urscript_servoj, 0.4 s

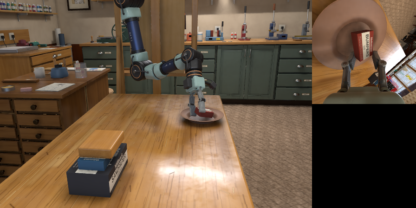R joints -57 5 107 -25 -87 105, 328 331 43, 56 11 -82, 63 59 51, 46. Torso joints 309. Base. Camera 1315 320 378, -94 -15 -30, -15 99 -2
servoj([-0.9986, 0.0936, 1.8688, -0.4286, -1.5186, 1.8277])
rq_move(134)
set_torso([0.309])
set_base([0.000, 0.000, 0.0000])

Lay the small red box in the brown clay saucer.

servoj([-0.9977, 0.0909, 1.8591, -0.4270, -1.5061, 1.8319])
rq_move(167)
set_base([0.000, 0.000, -0.0001])
